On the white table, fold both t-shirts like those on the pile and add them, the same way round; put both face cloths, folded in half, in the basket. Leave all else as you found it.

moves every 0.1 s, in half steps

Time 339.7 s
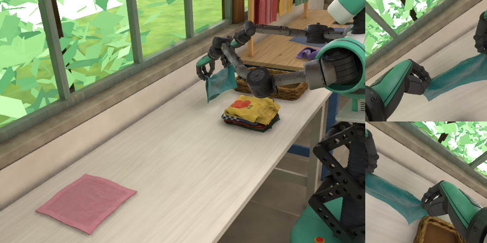C527 R548672756492599489419500559000t518545622i522558626m504556624r488551621l472553610e657636745 L520674719508599511581500441000t517452621i522445624m504443625r487447622l472446609e567646621

hold
hold
hold
hold
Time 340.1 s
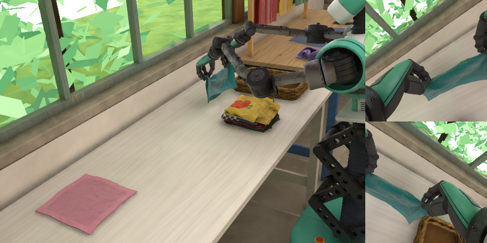C527 R548672756492599489419500559000t518545622i522558626m504556624r488551621l472553610e657636745 L520674719508599511581500441000t517452621i522445624m504443625r487447622l472446609e567646621

hold
hold
hold
hold
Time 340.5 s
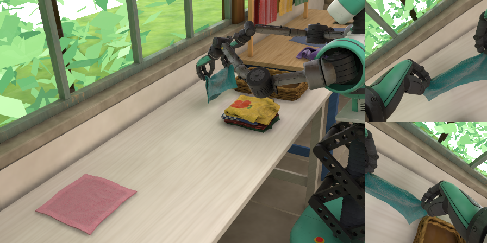C527 R548672756492599489419500559000t518545622i522558626m504556624r488551621l472553610e657636745 L520674719508599511581500441000t517452621i522445624m504443625r487447622l472446609e567646621

hold
R512496495500506500500e511494509 L504496500500506500500
R527492490500512500500 L508494502500514500500
R543488483500520500500 L514488505500522500500
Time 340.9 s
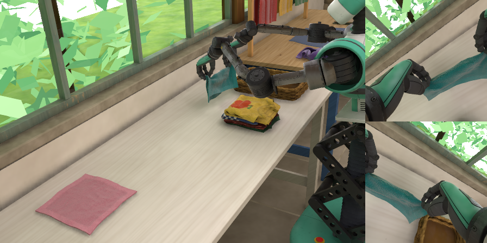C527 R551671754491599490423500563000t518545622i522558626m504556624r488551621l472553610e659636747 L521673719509599510577500436000t517452621i522445624m504443625r487447622l472446609e567645621

R554488477500524500500 L518486507500526500500
R558488474500526500500 L519486509500528500500
R556488473500526500500 L521488511500530500500
R554488473500526500500 L521488513500530500500
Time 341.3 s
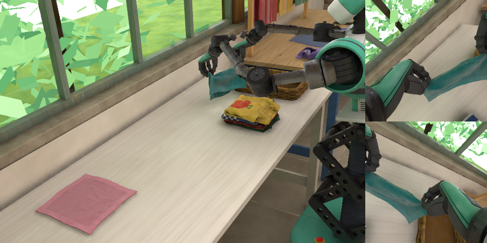C527 R562669749488599492435499576000t518545622i522558626m504556624r488551621l472553610e666636751 L526671721511599508562499422000t517452620i522445624m504443625r487447622l472446609e567645622

R554490473498526500500e523494513 L523490513500530500500
R554492471498526498500 L525492516500528500500
R552494471500526498500 L525496516500528500500
R550494471500526498500 L527496518502530500500i498513495
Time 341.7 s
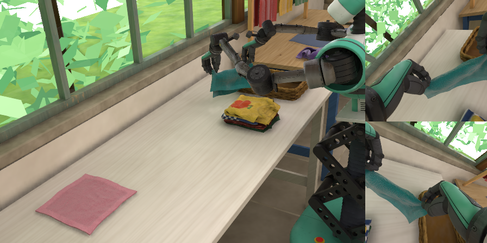C527 R573667743487599494451499587000t518545622i522558626m504556624r488551621l472553610e671636753 L531670724513599506545499411000t517452620i522445624m504443625r487447622l472446609e568644625

R550496473500526498500 L527498518500530500500
R548496473500526498500 L531496522500530500500
R546498473500526500500 L531496522500528502500r500501500
R546498471500526500500 L535498524500528502500
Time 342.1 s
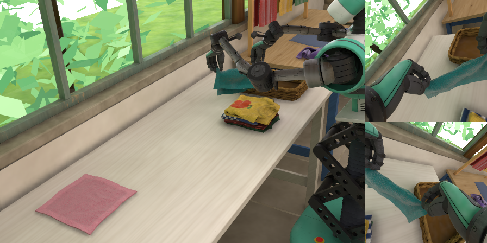C527 R582667738486599496468499595000t517545622i522558626m504556624r488551621l472553610e672637754 L537669728513599503525500403000t517452620i522445624m504443625r487448622l472446609e569643629

R544498471498526498500e498496500 L535498522500530500500
R542498473498526498500e496484500 L537498524500530500500
R540498474500524498500t501521490e498478502 L537498524500528500500
R533500480500520498500e496480500 L531498520500522500500
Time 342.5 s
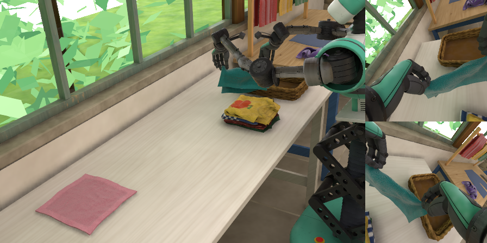C527 R591667732485599498485499599000t517545622i522558626m504556624r488551621l472553610e672635754 L545669733514599500505500400000t517452620i522445625m504444625r487448622l472446609e572641635

R523500485500514498500m500494497e496486500 L521498513500516500500
R510498493i498482493m500493497e498492500 L512500507
hold
Rl500499500 L500500500
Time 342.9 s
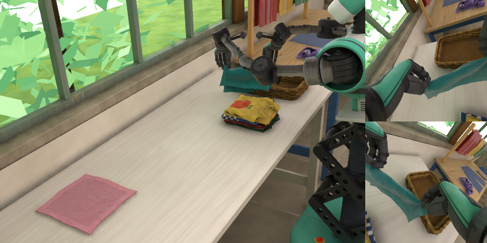C527 R593667731486599499489500599000t517546622i522558626m503555624r488551621l472553610e672633754 L547669735514599500500500400000t517452620i522445625m504444625r487448622l472446609e574640638

Rt501521489m501493497r500499500
hold
R500500498
R498500496 L496500496 B500500499
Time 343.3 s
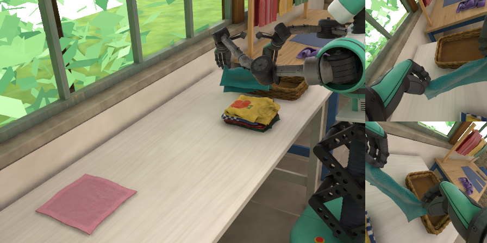C527 R593667731486599499489500599000t517545622i522558626m504555625r488550621l472553610e672633754 L547669735514599500500500400000t517452620i522445625m504444625r487448622l472446609e574640638

R496500494 L493500490 B500499497
R493500490 L491500485500498500500 B501498495
R489500485500498500500 L489498481 B501497493
R485500483500496500500 L485498477500496500500 B501497491
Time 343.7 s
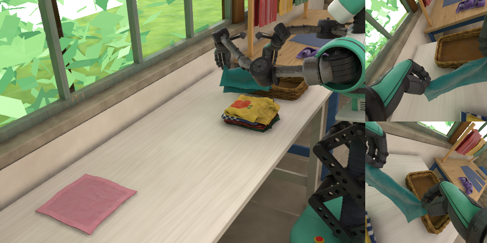C527 R592667731487599499490500600000t517545622i522558626m504555625r488550621l472553610e671633754 L546669734514599500500500400000t517452620i522445625m504444625r487448622l472446609e573641637

R483498479500494500500 L482500471500496500500 B501496489
R482498473500494500500 L478498465500494500500 B501495487
R478498471500494500500 L474498460500494500500e480508461 B501494485
R474500468500494500500 L473500456500494500500e479508457 B501494483
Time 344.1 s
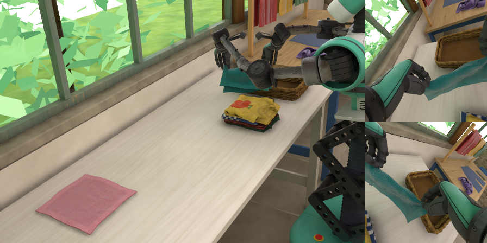C527 R593667731487599499490500599000t517545622i522558626m504555625r488550621l472553610e671633753 L546669734514599500500500400000t517452620i522445625m504444625r487448622l472446609e570643637

R472498466500492502500 L471500452500492500500 B502494482
R468498462500492502500e469492482 L469498450500492500500 B502493480
R466498460500492500500 L465500446500492500500 B502492479
R467498458500490500500 L466500442500492500500 B502492478
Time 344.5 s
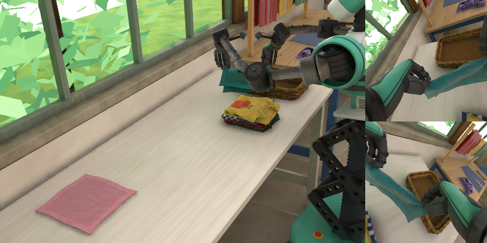C527 R592667731487599499490500599000t517545622i522558626m504555625r488550621l472553610e672632753 L546669734514599500500500400000t517452620i522445625m504444625r487448622l472446609e567645636

R467500456500490500500 L466500440500490500500 B502492477
R463500454500490500500 L462498438500490500500 B502491476
R461500451500490500500 L458500435498490500500 B502491476
R461498451500490502500 L460498433498490500500 B502491475
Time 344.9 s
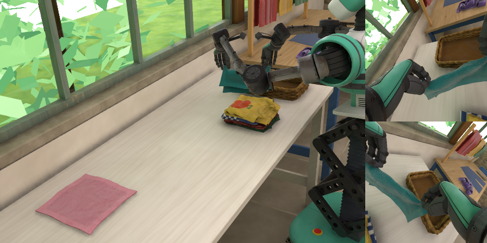C527 R592667731487599499489500599000t517545622i522558626m504555625r488550621l472553610e672633751 L546669734514599500501500400000t517452620i522445625m504444625r487448622l472446609e565647635

R461498449500490502500e462492474 L460500433500490500500 B502491474
R461498449500490500500e462490474 L460498433500490500500 B502490474
R461498449498490500500e462494472 L460500433500490500500 B502490474
R461498451498488500500e464496470 L460498433500490500500 B503490475
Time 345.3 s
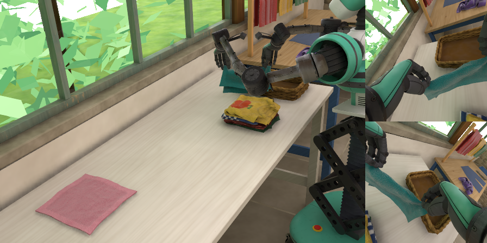C527 R592667731487599498490500599000t517545622i522558626m504555625r488550621l472553610e674631749 L546669734513599500500500400000t517452620i522445625m504444625r487448622l472446609e564649635

R461498451500488502500 L460500433498490500500 B503491475
R463500452500490500500 L460500435498490500500 B502491475
R463502452500490500500 L462502438500490498500 B502491475
R465498454500490500500 L464498440500492498500 B502492477
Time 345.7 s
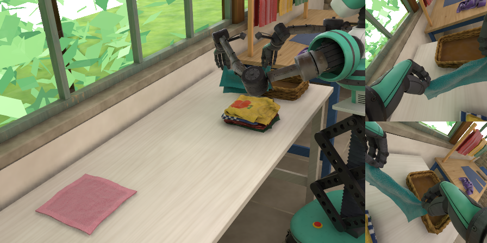C527 R592667731487599498489500599000t517545622i522558626m504555625r488550621l472553610e676631747 L546669734514599500501500400000t517452620i522445625m504444625r487448622l472446609e564649635

R467498458500492502500 L466498442500492500500 B502492478
R468500460500492502500 L465500446500492500500e493488447 B502492479
R470500460500492500500e475492476 L469500448500492500500 B502492480
R472498466500492500500 L473500452498492500500 B502494482
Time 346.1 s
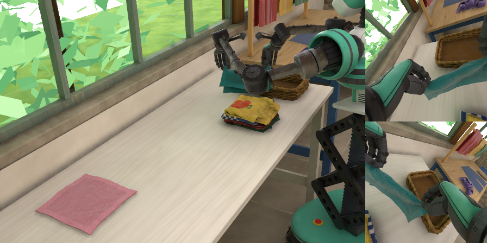C527 R592667731487599498489500599000t517545622i522558626m504555625r488550621l472553610e677630744 L546669734514599500500500400000t517452620i522445625m504444625r487448622l472446609e563647634

R474496468500494500500 L475498456498494500500 B501494483
R476498468500494500500 L474498460500494500500 B501495485
R480500473500494500500 L478500465500494500500 B501495486
R483500479 L482500471 B501496488
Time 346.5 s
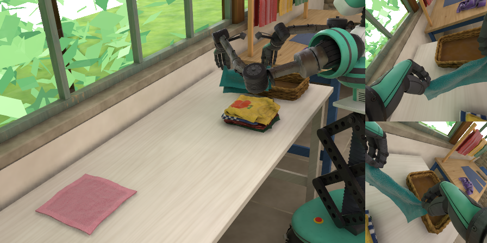C527 R592667730487599498489500599000t517545622i522558626m504555625r488550621l472553610e678629742 L546669733514599500501500400000t517452620i522445625m504444625r487448622l472446609e564645634

R485500481500496502500 L485500477500496500500 B501496490
R489498485 L487498481 B501497493
R493498490500496500500 L491500485500498500500 B501498495
R494498494 L495500490 B500499496
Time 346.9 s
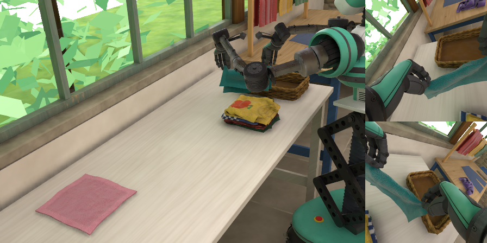C527 R592667731487599498489500599000t517545622i522558626m504555625r488550621l472553610e679629741 L546669734514599500500500400000t517452620i522445625m504444625r487448622l472446609e564644634

hold
L500498498
L500498500
hold
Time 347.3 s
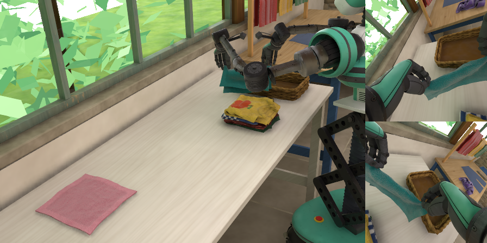C527 R592667730487599498489500599000t517545622i522558626m504555625r488550621l472553610e679629740 L546669734514599500500500400000t517452620i522445625m504444625r487448622l472446609e564644634

hold
hold
hold
hold
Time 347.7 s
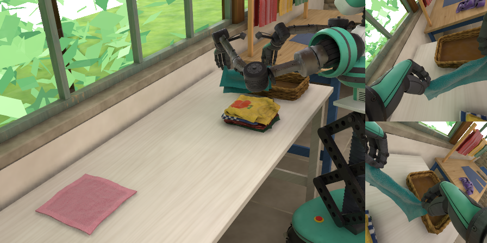C527 R592667731487599498489500599000t517545622i522558626m504555625r488550621l472553610e679629740 L546669734514599500500500400000t517452620i522445625m504444625r487448622l472446609e564644634

hold
hold
hold
hold
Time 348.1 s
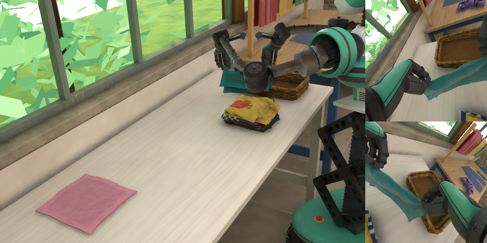C527 R592667731487599498489500599000t517545622i522558626m504555625r488550621l472553610e679629740 L546669734514599500500500400000t517452620i522445625m504444625r487448622l472446609e564644634

hold
hold
hold
hold
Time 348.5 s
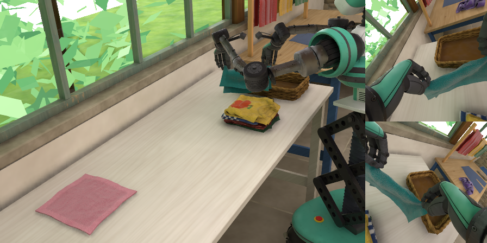C527 R592667731487599498489500599000t517545622i522558626m504555625r488550621l472553610e679629740 L546669734514599500500500400000t517452620i522445625m504444625r487448622l472446609e564644634

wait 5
R508502493500502500500 L510500507500506500500
R519504487500506500500e506492506 L521502515500512500500
R527508486500510500500e507484508 L532506526500518500500
R533508488500512500500e509478511 L540510533500522502500
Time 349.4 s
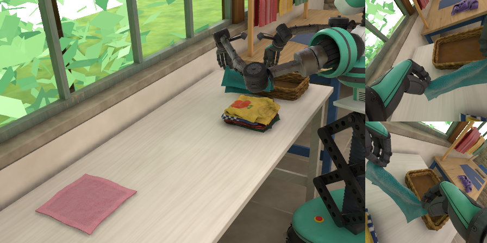C527 R595668729486599499493500600000t517545622i522558626m504555625r488550621l472553610e680628741 L549670736514599499493500400000t518452620i522445625m504444625r487448622l472446609e565645637

R535510490500512500500e511478511 L546512539500524502500
R534512494500514500500e511476511 L546512541500524500500
R534514502500516500500e509476509 L546512541500522500500
R533514510500518498500e509476509 L545514543500520500500l501501500
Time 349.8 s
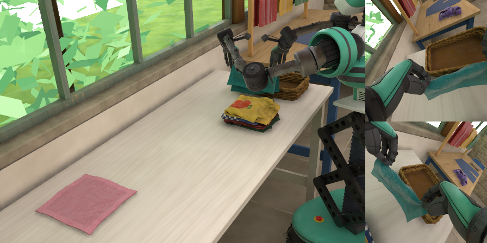C527 R602671727486599501503500600000t517545622i522558626m504555625r488550621l472553610e683623743 L559672744514599497476500403000t518452620i522445625m504444625r487448622l472446609e566649646

R535512518500518498500e515478513 L545512547500518500500
R537516524500518500500e519490517 L547516549500516500500
R536514530500514500500e525500522 L543514551502512500500
R534514534498510498500e525506522 L539514549502508500500
